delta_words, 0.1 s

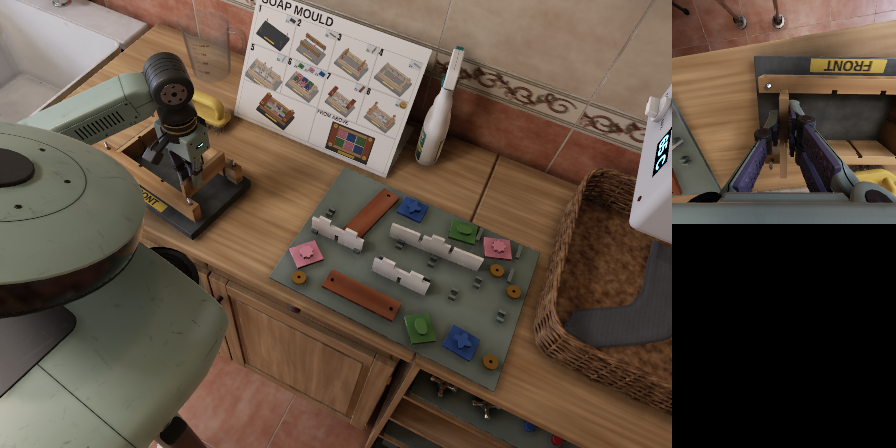R -236 807 656, 0 100 0, -82 0 57, 9. Base. Camera 911, 6 82 57, 100 -7 0

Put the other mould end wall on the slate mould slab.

R down 5 tipaway 0 close 9 B500500500
